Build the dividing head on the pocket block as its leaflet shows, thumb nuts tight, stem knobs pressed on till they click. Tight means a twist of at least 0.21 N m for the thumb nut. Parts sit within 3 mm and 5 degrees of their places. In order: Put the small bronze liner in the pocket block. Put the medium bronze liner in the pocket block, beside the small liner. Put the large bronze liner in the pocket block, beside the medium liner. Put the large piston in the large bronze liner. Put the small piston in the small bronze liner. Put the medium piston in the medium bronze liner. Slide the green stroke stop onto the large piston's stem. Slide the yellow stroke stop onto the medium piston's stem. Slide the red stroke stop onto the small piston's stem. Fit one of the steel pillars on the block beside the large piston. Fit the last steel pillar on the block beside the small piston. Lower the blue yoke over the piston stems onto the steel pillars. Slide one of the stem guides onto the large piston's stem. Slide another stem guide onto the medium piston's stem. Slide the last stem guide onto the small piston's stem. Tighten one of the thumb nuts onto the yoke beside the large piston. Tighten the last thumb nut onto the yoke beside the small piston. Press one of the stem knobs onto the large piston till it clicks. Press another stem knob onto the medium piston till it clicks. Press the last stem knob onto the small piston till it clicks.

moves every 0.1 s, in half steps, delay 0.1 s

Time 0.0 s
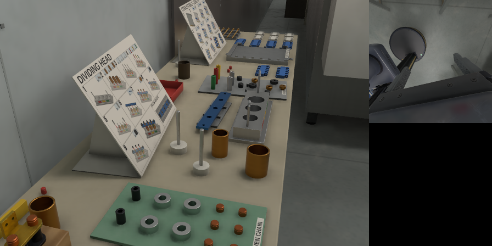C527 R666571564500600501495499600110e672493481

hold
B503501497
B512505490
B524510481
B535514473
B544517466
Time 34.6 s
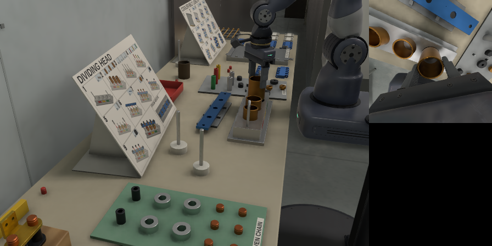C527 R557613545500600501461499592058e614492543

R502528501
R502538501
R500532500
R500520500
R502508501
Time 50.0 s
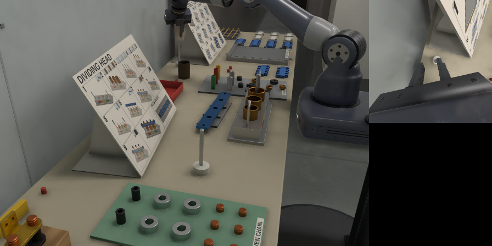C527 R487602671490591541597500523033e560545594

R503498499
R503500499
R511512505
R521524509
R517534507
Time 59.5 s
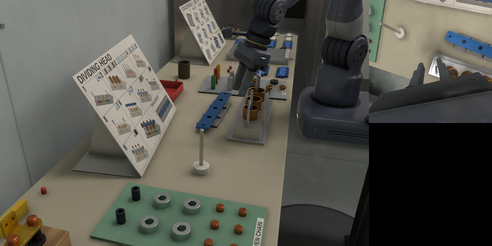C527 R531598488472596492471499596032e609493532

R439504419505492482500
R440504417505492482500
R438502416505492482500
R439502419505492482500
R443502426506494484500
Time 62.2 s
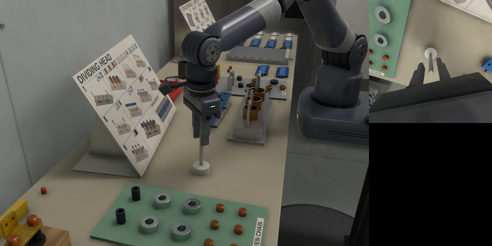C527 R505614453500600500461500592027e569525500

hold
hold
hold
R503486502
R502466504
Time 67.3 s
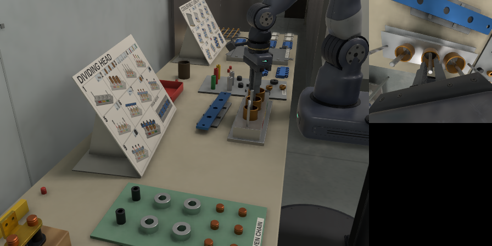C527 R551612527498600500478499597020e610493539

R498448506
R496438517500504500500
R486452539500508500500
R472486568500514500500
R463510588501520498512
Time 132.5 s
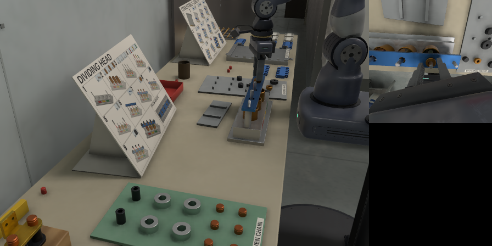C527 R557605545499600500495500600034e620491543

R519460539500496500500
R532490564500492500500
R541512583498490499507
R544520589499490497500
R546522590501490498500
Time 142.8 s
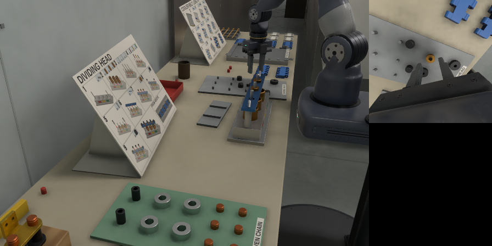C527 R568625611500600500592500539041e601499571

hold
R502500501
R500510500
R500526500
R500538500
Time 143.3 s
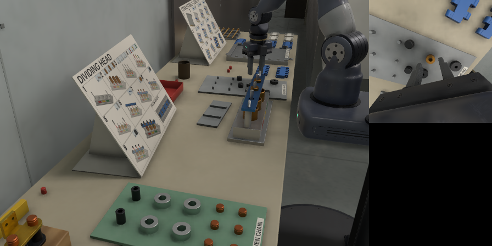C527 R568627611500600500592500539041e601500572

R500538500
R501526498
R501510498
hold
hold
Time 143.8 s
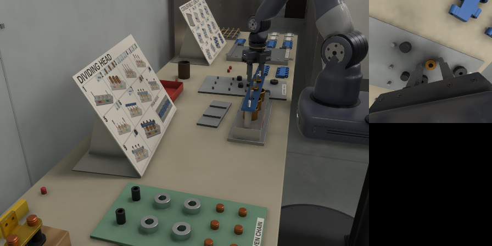C527 R568634611500600500592500539041e597503577

R500500500500500500475
hold
hold
hold
hold
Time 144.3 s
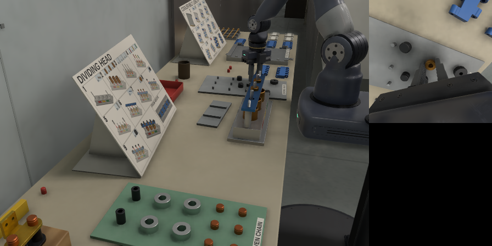C527 R568634611500600500592500539025e596503577

hold
R503488499
R501466498
R499440494
R498414489500496500500
R495402475500490500500
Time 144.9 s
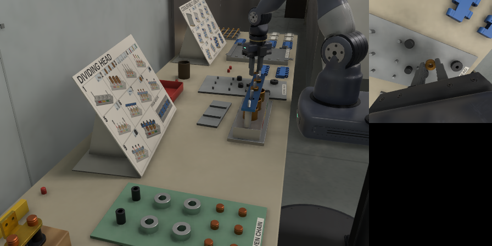C527 R568624610500600500592500540025e600500572

R491406456500482500500
R484422437498474499500
R481442420498468499500
R479460412500464500500
R480478407500464500500
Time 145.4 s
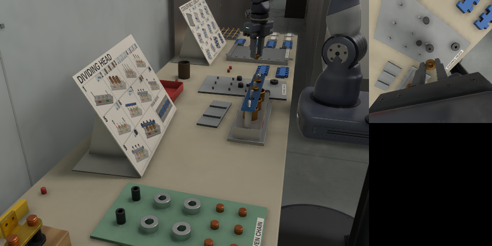C527 R564603594500600501580499560025e615492552

R478488406497464501500
R477490405497462501500
R477490405497462501500
R478492406498462499500
R478492406500462500500
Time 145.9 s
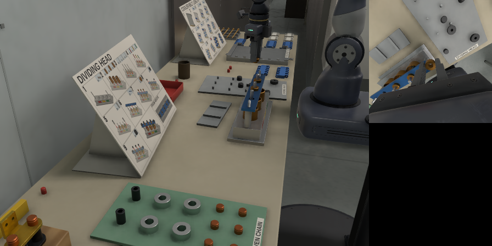C527 R558599568500600501555499583025e623491543

R478492404499462502500
R477492405497462501500
R477492408497462501500
R477490405498462499500
R476490407498462499500
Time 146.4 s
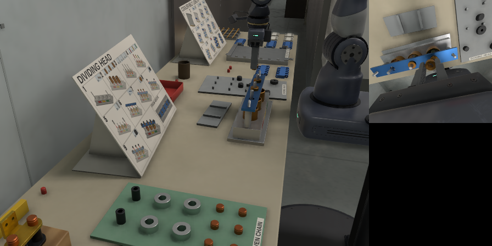C527 R552596541499600501522499598025e624491542

R477492405497462501500
R477492405497462501500
R478492411497464501500
R479492419498468499500
R485498440500476500500
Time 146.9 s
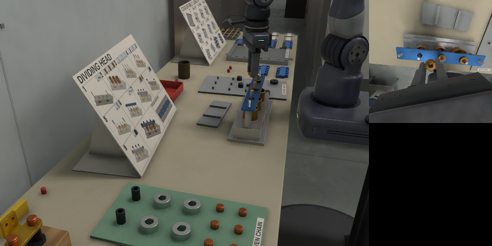C527 R546594516499600500487500599025e617492540

R492510466499486502500
R497512486497494501500
R499506497
hold
hold
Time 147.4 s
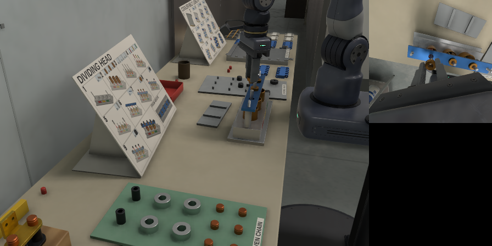C527 R544595509499600500478500598025e612492537

hold
R505514503
R509528504
R508528503
R503520502
R502522501
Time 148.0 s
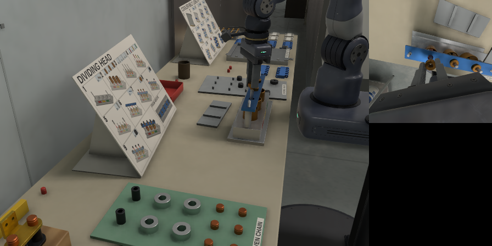C527 R545600509499600500478500598025e610493536

R500526500
R500530500
R502530501
R502524501
R502516501
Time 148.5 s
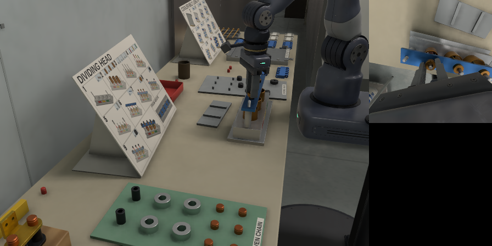C527 R545608509499600500478500598025e605494534

R502508501
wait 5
R502498501
hold
hold
R502500501500500500510
R502500501500500500508
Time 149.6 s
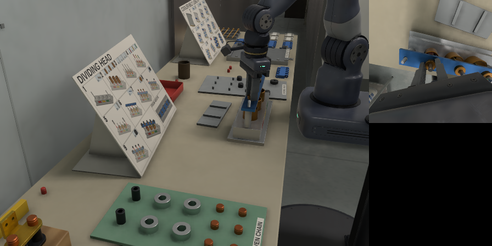C527 R545610509499600500478500598025e604494533

hold
hold
R501496503
R501478503
R502460504
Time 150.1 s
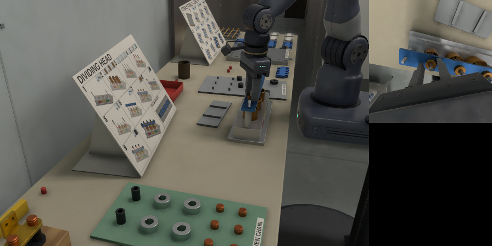C527 R546609509499600500478500598033e604494533

R504448515
R506446531500502500500
R513464559500506500500
R521486584500510500513
R524498598501512498500
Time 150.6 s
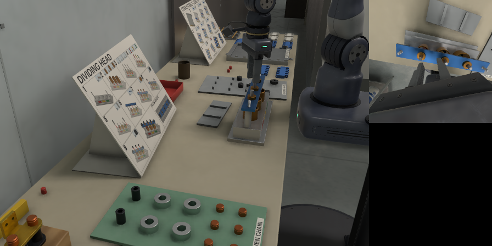C527 R548598519499600500481500598033e615492539

R523502602501512498500
R525502600500512500500
R525502600500512500500
R525502603503510499500
R523504602503510499500
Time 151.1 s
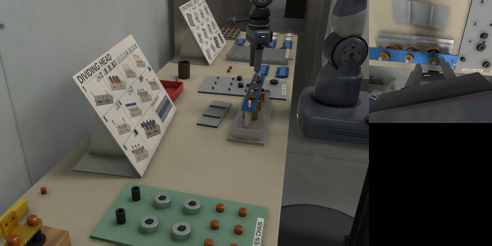C527 R554598546499600499492501600046e624491542

R522502604503512499500
R522502601503512499500
R522504601501512498500
R521506603501510498500
R521518598503510499500
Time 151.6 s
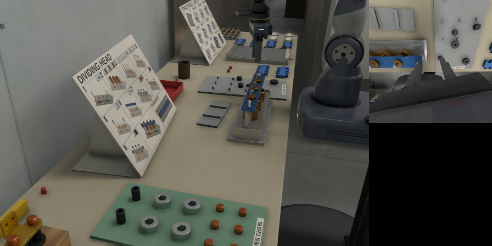C527 R560599574500600499503501600046e623491544

R522532594502510501500
R518552584502510501500
R514570569503508499500
R511580545
R507582526501502498500
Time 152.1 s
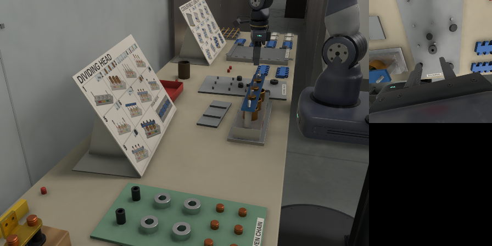C527 R565612596500600499511501599046e611493555

R502568511
R501548506
R502524501
hold
hold
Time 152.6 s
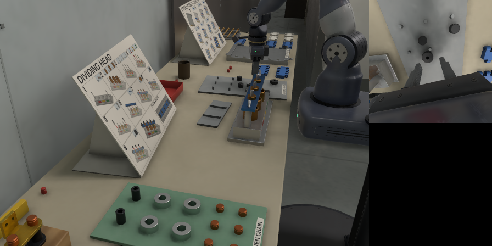C527 R565626599500600500512500599046e601498565

hold
hold
R497510498
R494522494
R493532493
R494534494
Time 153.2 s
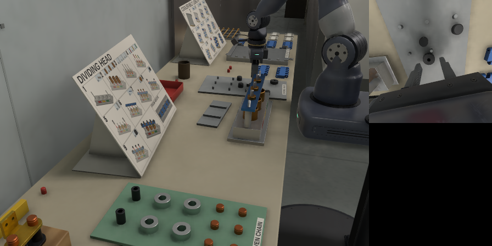C527 R565629598501600500512500599046e599499566

R497530498
R500524500
hold
R502502501
hold
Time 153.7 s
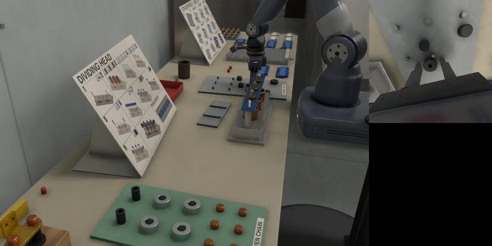C527 R564635598501600500512500599046e593502571

R500500500502500501476
hold
hold
hold
hold
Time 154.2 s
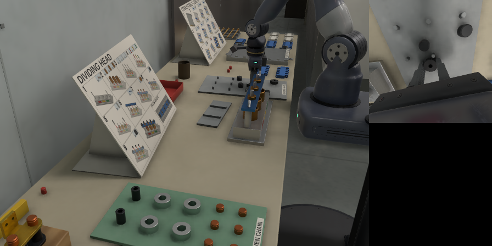C527 R564635598500600500512500599029e594502570

hold
R501488498500500500492
R501470498
R502446497500498500500
R501424491500492500500
R499414480500482500500
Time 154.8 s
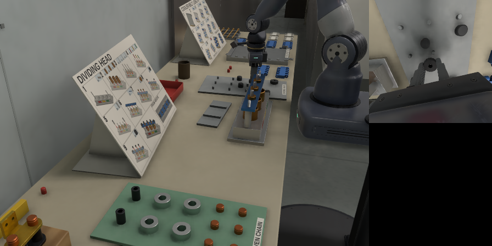C527 R564629597500600501511499599029e598499566

R498424470498474499500
R497440465498468499500
R497462462500466500500
R497474462499464502500
R497480462497464501500
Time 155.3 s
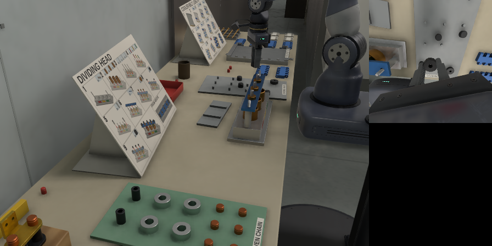C527 R563610589500600501486499599029e612493552

R497484462498466499500
R497484462500466500500
R497484462499464502500
R497484462499464502500
R497484462500466500500
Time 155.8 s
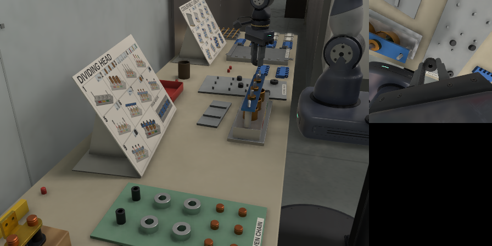C527 R562605578500600500454499589029e619492546

R497484462500466500500
R497484462500466500500
R498484463499466502500
R498484463497466501500
R497484462498466499500
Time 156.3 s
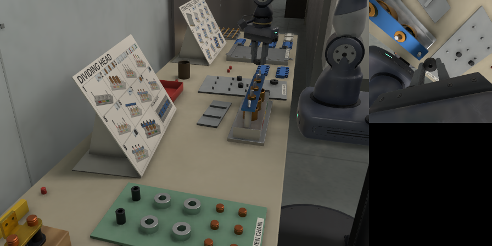C527 R561601567499600501427499569029e625491542

R496484463500466500500
R497486465499468502500
R499492473499474502500
R500504486498486499500
R499510494498494499500
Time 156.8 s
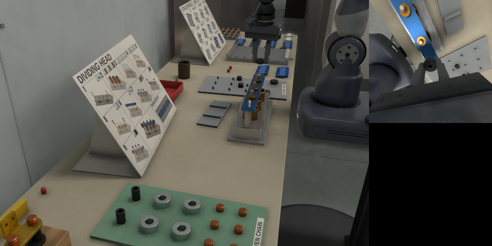C527 R560597557499600500410499544029e630491541

hold
hold
hold
R504510512
R509522523
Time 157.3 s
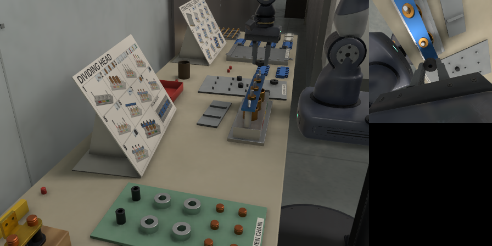C527 R560599556499600500409499541029e629491542

R508526517
R503522509
R502518504
R502518501
R500518500
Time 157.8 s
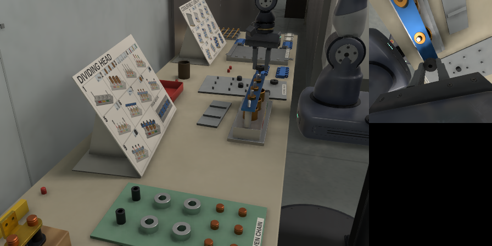C527 R561605560499600500409500541029e624491543

R500516500
R502510501
R502504501
hold
hold
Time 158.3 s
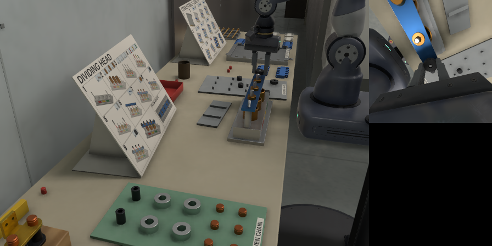C527 R561608560499600500409499541029e621491543

R502502501500544500500
R502502501500588500500
R502502501500600500500
R502502501500604500500
R502502501500604500500
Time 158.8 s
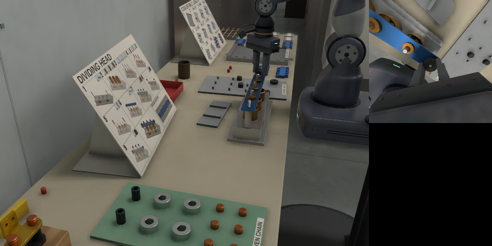C527 R561608560499600500450499586029e622491543

R502502501498604499500
R502502501498604499500
R502502501500604500500
R502502501498606499500
R502502501498604499500
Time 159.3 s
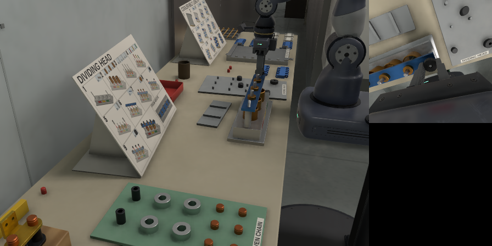C527 R561608560499600500544501590029e622491543

R502502501498604499500
R502500501498604499500
R502500501498606499500
R502500501498602499500
R502500501500604500500
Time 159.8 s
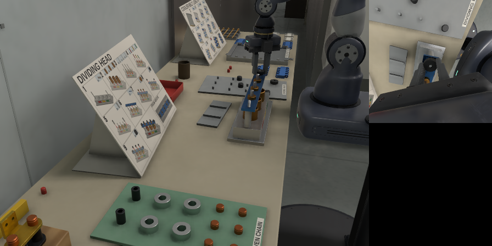C527 R561608560499600500599501512029e622491543

R502500501500602500500
R502500501498604499500
R502500501498604499500
R502500501498604499500
R502500501498604499500
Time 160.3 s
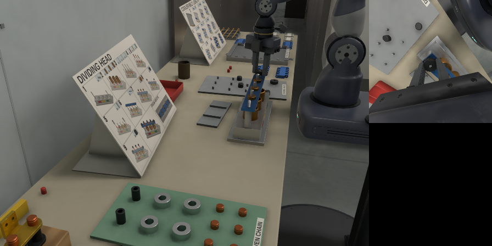C527 R561608560499600500565501424029e622491543

R502500501498602499500
R502500501498596499500
R502500501498562499500
hold
hold
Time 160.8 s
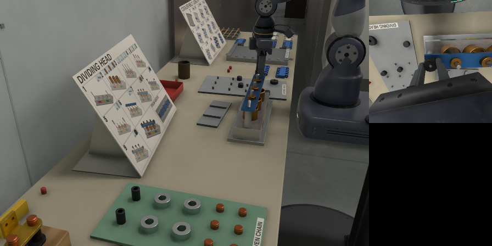C527 R561608560499600500495500400029e622491543

hold
R502500501498500499510
R502500501498500499509
hold
hold
